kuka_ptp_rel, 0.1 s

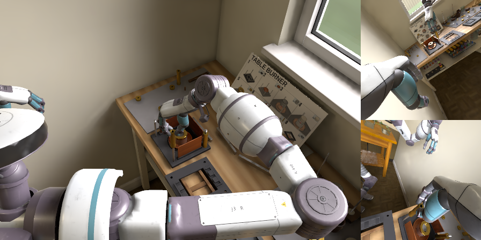R joints 100 91 -70 125 120 -65 -46, 491 -346 209, 0 3 -100, 25 97 3, 9, tips 21 43 153, 34 72 154, 9 73 154. L joints 67 47 -15 137 85 -98 5, 501 170 257, 1 0 -100, -49 87 0, 58, tips 21 -19 153, 30 -97 154, 6 -97 155. Torso joints 452. Base. Camera -247 -382 1100, 66 1 -75, 1 -100 0

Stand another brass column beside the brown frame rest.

R: PTP_REL {A1 -0.41, A2 0.04, A3 -0.33, A4 0.06, A5 -0.38, A6 0.63, A7 -0.05}
R: GRIP(0.0)
L: PTP_REL {A1 -0.01, A2 -0.01, A3 -0.01, A4 -0.05, A5 -0.01, A6 0.01, A7 -0.05}
